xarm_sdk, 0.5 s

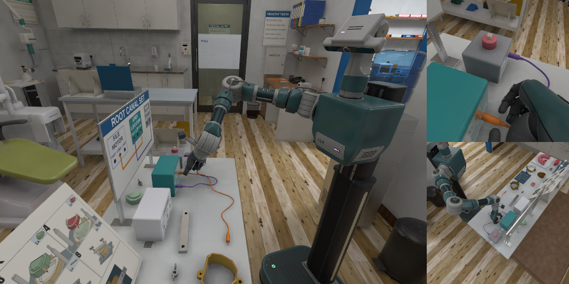R 595 -238 888, 49 4 -87, -29 -93 -21, 14, tips 17 27 106, 17 67 108, 6 43 74, -10 40 66, -21 39 60. Base. Camera 716 559 1424, -27 -86 -43, -96 29 2
arm.set_servo_cartesian([594.7, -237.8, 887.8, -166.7, -26.7, -23.3])
arm.set_gripper_position(120)
arm.move_thumb(17.4, 26.7, 106.5)
arm.move_index(17.2, 67.1, 107.7)
arm.move_middle(6.1, 43.3, 74.3)
arm.move_ring(-10.3, 40.4, 65.8)
arm.move_little(-21.1, 38.8, 59.5)
base.move(0.0, 0.0, 0.0)

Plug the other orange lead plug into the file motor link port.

arm.set_servo_cartesian([567.8, -183.2, 911.7, -169.0, -27.0, -9.4])
arm.move_thumb(17.4, 27.0, 107.0)
arm.move_index(16.9, 67.5, 107.8)
arm.move_middle(6.5, 43.3, 74.4)
arm.move_ring(-10.4, 40.8, 65.0)
arm.move_little(-20.7, 38.9, 59.7)
base.move(0.2, 0.0, 0.0)
